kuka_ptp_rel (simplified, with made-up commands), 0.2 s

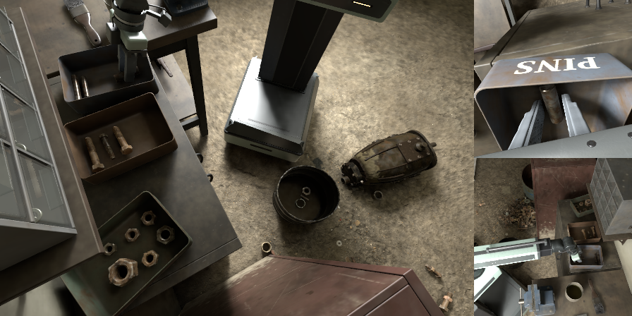R joints 42 46 0 -67 0, 547 -443 923, 29 -26 -92, 67 74 0, 30. Torso joints 659. Camera 906 -47 1490, -35 -5 -93, -29 95 6

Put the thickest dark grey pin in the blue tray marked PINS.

SET_torso({t1 3.9})
